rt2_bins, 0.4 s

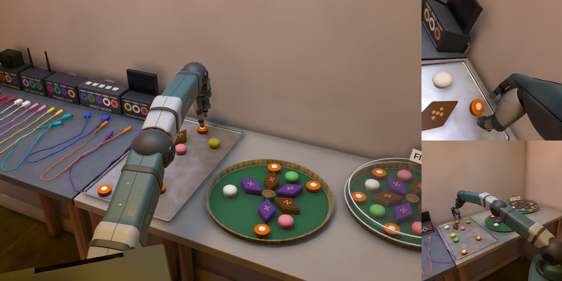R 763 -344 59, -3 -6 -100, 93 -37 0, 30, tips 15 16 124, 15 78 125, 7 44 74. Base. Camera -579 -85 849, 82 -17 -54, -22 -97 -3

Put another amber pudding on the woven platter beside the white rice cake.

0 131 130 126 127 129 130 175 128 128 128 128 128 128 128 128 128 128 128 128
